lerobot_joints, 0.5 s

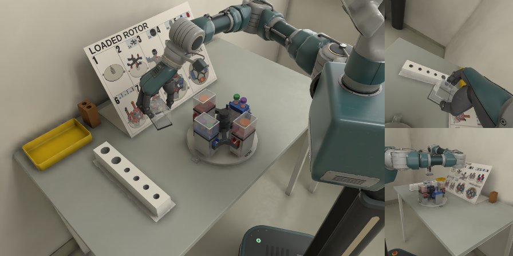R joints 89 52 -78 116 79 -66 24, 512 -66 1002, 0 1 -100, 74 67 1, 40, tips 16 18 124, 24 73 126, 7 74 125, -10 42 56, -22 42 51. Torso joints 640. Base. Camera 263 551 1583, 17 -69 -71, -97 -23 -1
{"j1.pos": 89.1, "j2.pos": 51.7, "j3.pos": -78.5, "j4.pos": 115.7, "j5.pos": 79.5, "j6.pos": -65.5, "j7.pos": 24.3, "grip.pos": 42, "thumb_x.pos": 15.6, "thumb_y.pos": 18.0, "thumb_z.pos": 124.3, "index_x.pos": 24.1, "index_y.pos": 73.4, "index_z.pos": 125.6, "middle_x.pos": 6.6, "middle_y.pos": 73.6, "middle_z.pos": 125.2, "ring_x.pos": -10.3, "ring_y.pos": 42.0, "ring_z.pos": 56.1, "little_x.pos": -21.8, "little_y.pos": 41.7, "little_z.pos": 50.9, "t1.pos": 639.5, "forward.pos": 0.0, "left.pos": 0.0, "turn_left.pos": 0.0}

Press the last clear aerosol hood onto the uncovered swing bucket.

{"j1.pos": 87.4, "j2.pos": 79.4, "j3.pos": -73.5, "j4.pos": 131.4, "j5.pos": 98.8, "j6.pos": -64.0, "j7.pos": 0.4, "grip.pos": 27, "thumb_x.pos": 17.3, "thumb_y.pos": 40.6, "thumb_z.pos": 119.0, "index_x.pos": 22.8, "index_y.pos": 60.9, "index_z.pos": 123.3, "middle_x.pos": 6.1, "middle_y.pos": 62.0, "middle_z.pos": 121.9, "ring_x.pos": -10.1, "ring_y.pos": 41.8, "ring_z.pos": 56.2, "little_x.pos": -21.4, "little_y.pos": 41.7, "little_z.pos": 50.8, "t1.pos": 638.0, "forward.pos": 0.0, "left.pos": -0.1, "turn_left.pos": 0.0}
